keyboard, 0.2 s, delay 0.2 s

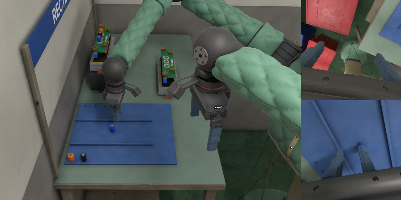R -114 799 946, 0 100 1, -15 1 -99, 33. L 133 508 558, 0 100 0, -21 0 98, 110. Base. Camera 876, 1 61 79, 100 -2 0

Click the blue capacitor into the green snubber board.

R> a2 f1 s3 q1 l1 L> d1
